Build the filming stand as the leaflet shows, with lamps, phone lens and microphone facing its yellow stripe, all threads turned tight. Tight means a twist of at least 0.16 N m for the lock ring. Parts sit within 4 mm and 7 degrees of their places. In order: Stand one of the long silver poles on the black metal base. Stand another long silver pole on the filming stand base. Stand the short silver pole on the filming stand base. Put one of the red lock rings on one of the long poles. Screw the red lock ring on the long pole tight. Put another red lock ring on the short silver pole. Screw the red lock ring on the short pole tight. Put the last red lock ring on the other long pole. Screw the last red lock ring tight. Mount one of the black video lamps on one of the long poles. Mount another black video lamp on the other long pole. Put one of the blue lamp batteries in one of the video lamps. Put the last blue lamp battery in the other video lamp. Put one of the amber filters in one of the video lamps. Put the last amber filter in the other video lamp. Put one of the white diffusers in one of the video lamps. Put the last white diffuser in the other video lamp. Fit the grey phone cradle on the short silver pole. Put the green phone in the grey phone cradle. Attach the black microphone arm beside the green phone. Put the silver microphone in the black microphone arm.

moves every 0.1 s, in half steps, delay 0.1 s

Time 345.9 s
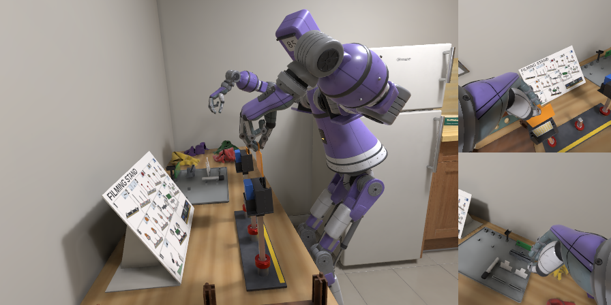C514 R482529605501597475400500495012t515534624i523561626m506560625r490541566e567506656 L515531390497596527600503498000t515460624i523446625m506447626r490457556e597514412

hold
L500502500
hold
hold
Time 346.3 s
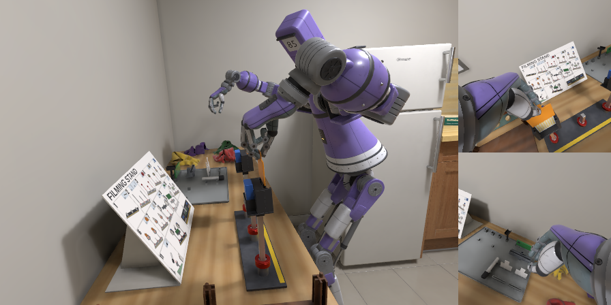C514 R482529605502597475400500496012t515534624i523561626m506560625r490541566e567506656 L516534388498597526600503498000t515460624i523446625m506447626r490457556e597514412

L501504503497502501500
L502506504496502499500
L502506501496500499500
L500502500
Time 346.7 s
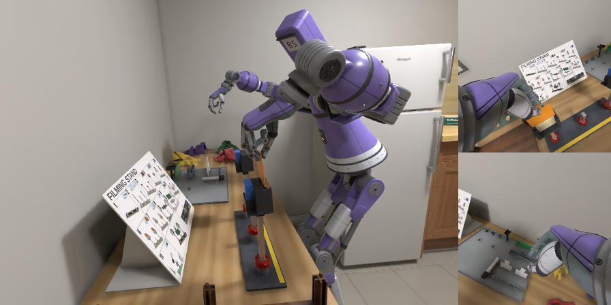C514 R482529605502597475400501495012t515534624i523561626m506560625r490541566e567506656 L516535388498597524600502497000t515460624i523446625m506447626r490457556e598514412

hold
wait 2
L501500503
hold
L500504500
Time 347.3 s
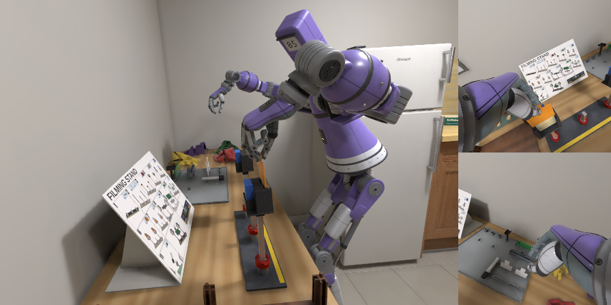C514 R482529605502597475400501495012t515534624i523561626m506560625r490541566e567506656 L516536388498597523600502497000t515460624i523446625m506447626r490457556e599514412

L500506500
L500508500
L500508500
L500510500
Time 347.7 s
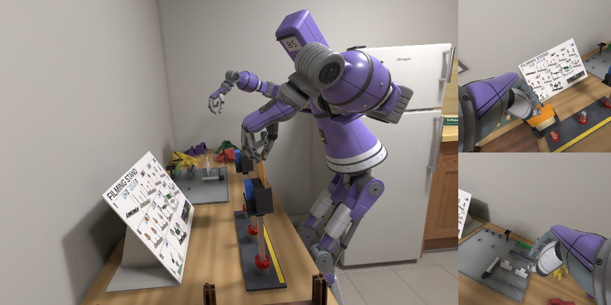C514 R482529605502597475400501495012t515534624i523561626m506560625r490541566e567506656 L516537388498597523600502497000t515460624i523446625m506447626r490457556e599514412

L503510499
L503512499
L500512500
L500512500t500488496i499505498m499507496
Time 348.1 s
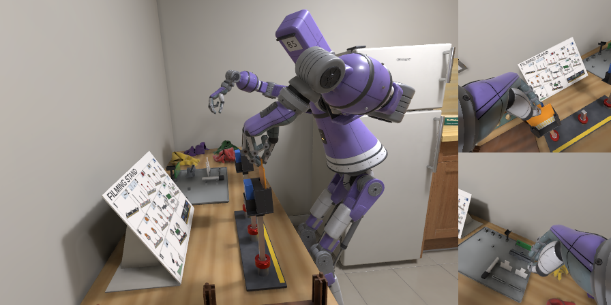C514 R482529605502597475400501495012t515534624i523561626m506560625r490541566e567506656 L516539388498597523600503497000t515460624i523446625m506447626r490457556e601513412

L500510500
L502510501
L502510501
L501512498
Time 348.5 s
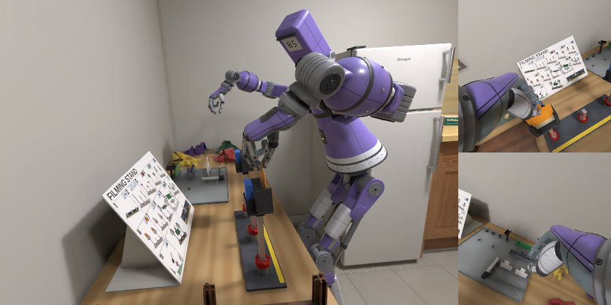C514 R482529605502597475400501495012t515534624i523561626m506560625r490541566e567506656 L516541389498597523600502497000t515460624i523446625m506448626r490457556e601513412

L501512498
L500510500
L500510500
L500512500
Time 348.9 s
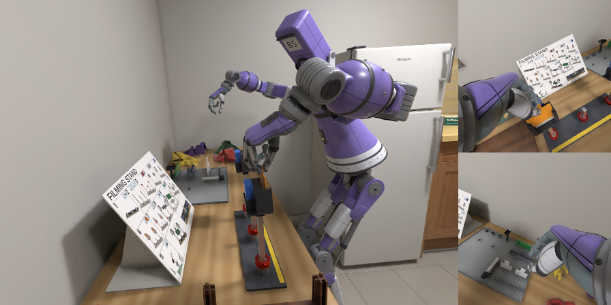C514 R482529605502597475400501495012t515534624i523561626m506560625r490541566e567506656 L516544388498597523600502497000t515460624i523445625m506448626r490457556e602513412

L500512500
L502510501
L502510501
L501512498
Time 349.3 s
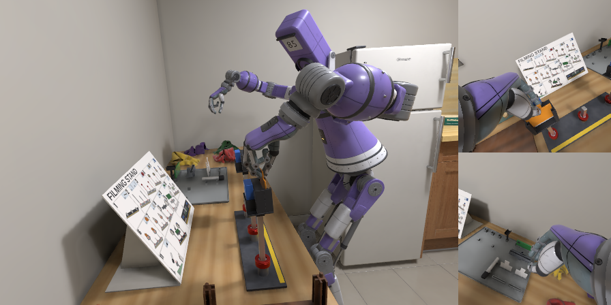C514 R482529605502597475400501495012t515534624i523561626m506560625r490541566e567506656 L516546388498597523600502497000t515460624i523445625m506448626r490457556e603513412

L501512498
L500510500
L500510500
L500510500
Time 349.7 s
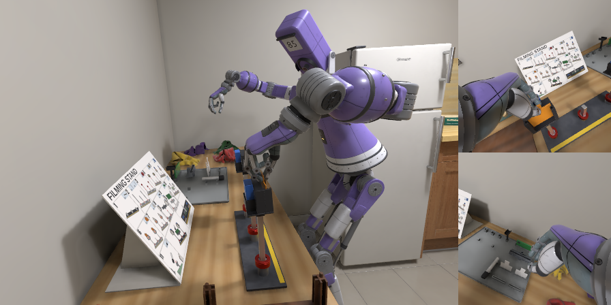C514 R482529605502597475400501495012t515534624i523561626m506560625r490541566e567506656 L517548388498597523600502497000t515460624i523446625m506448626r490457556e604513412

L502508501
L502506501
L498500499
hold
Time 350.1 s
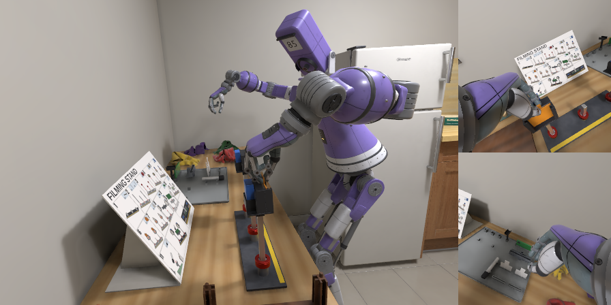C514 R482529605502597475400500495012t515534624i523561626m506560625r490541566e567506656 L517550388498597523600503497000t515460625i523446625m506448625r490457556e604513412

hold
hold
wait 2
L500500500t500493498i500503499m500503498
Lt500499500i500501500m500501500
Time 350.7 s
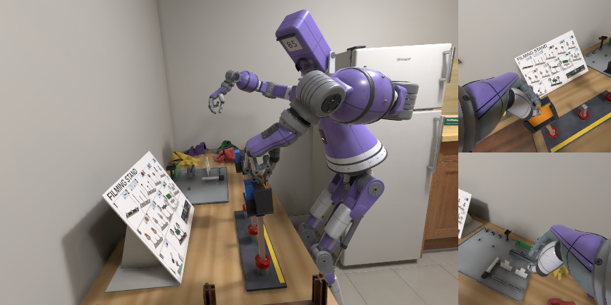C514 R482529605502597475400501495012t515534624i523561626m506560625r490541566e567506656 L517549388498597523600502497000t515460625i523446625m506448625r490457556e604513412

Lt500501500i500499500m500499500
Lt500501500i500498500m500499500
Lt500502500i500497500m500498500
Lt500502500i500497500m500497500
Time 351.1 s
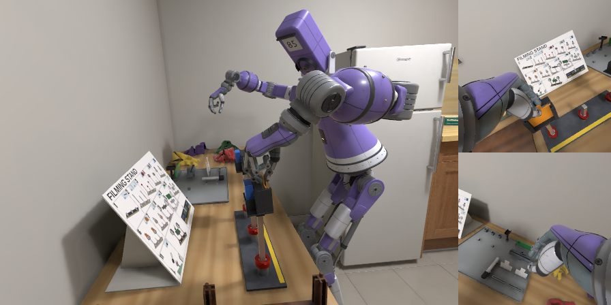C514 R482529605502597475400501495012t515534624i523561626m506560625r490541566e567506656 L517549388498597523600502497002t515462625i523444625m506446626r490457556e604513412

Lt500505499i500496500m500493499r500501503
Lr500502506
Lt500503500m500496500r500503507
Lt500501500r500501506
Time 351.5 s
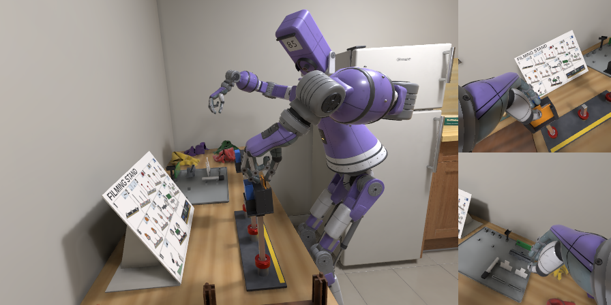C514 R482529605502597475400501495012t515534624i523561626m506560625r490541566e567506656 L517549388498597523600502497012t515466624i523440625m506440625r490459560e604513412

Lr500500504
hold
Lr500500502
hold
Lm501500500
L502496501
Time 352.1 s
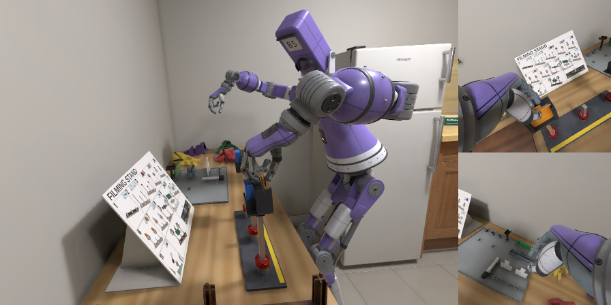C514 R482529605502597475400501495012t515534624i523561626m506560625r490541566e567506656 L517549388498597523600502497013t515467624i523440625m506439625r490459566e604513412

L503484499
L501474498
L500472500
L499478502
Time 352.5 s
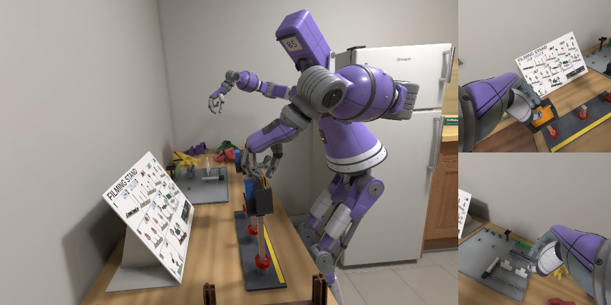C514 R482529605502597475400500495012t515534624i523561626m506560625r490541566e567506656 L517546388498597523600503497013t515467624i523440625m507439625r490459566e603513412

hold
L500498500
hold
hold
hold
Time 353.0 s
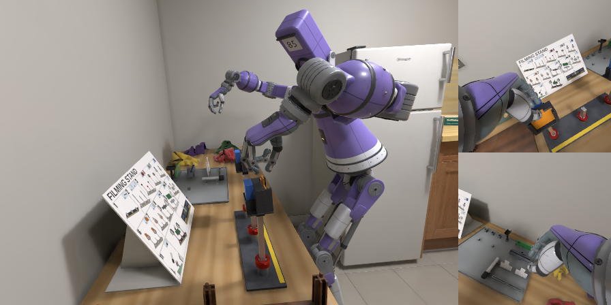C514 R482529605502597475400501495012t515534624i523561626m506560625r490541566e567506656 L517544388498597523600502497013t515467624i523440625m507439625r490459566e603513412

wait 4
L499472502t500503500i500497500m500497500
L497446505
L490442529
L481458559499500497500
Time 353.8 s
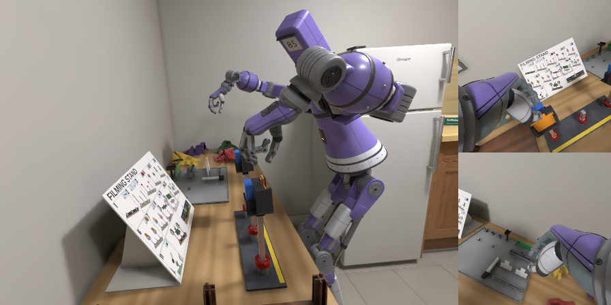C514 R482529605502597475400501496012t515534624i523561626m506560625r490541566e567506656 L516536389498597523600503498017t515469624i523437625m507437625r490459566e601513412

L474484588
L469506609501500498500
L467518620
L466518618503498499500
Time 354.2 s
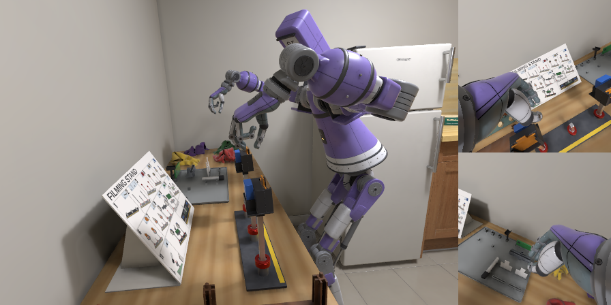C514 R482529605502597475400501495012t515534624i523561626m506560625r490541566e567506656 L511534409500597522600501498018t515470624i524437625m507436625r490459566e602512412

L467518617503498499500
L466520618
L467518617501500498500
L467518617
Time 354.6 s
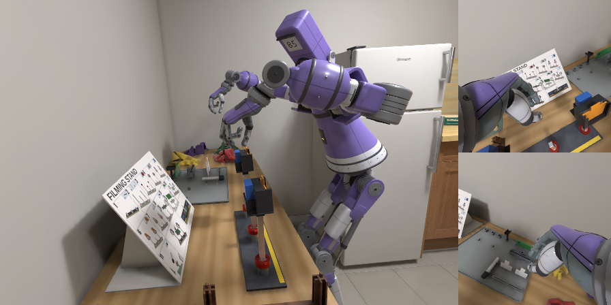C514 R482529605502597475400501495012t515534624i523561626m506560625r490541566e567506656 L504538434500597523600500499018t515470624i524437625m507436625r490459566e599514412

L467518617e437524512
L467518620503500499500e432524516
L468516615503498499500e423526523
L467520620501498498500e412530533
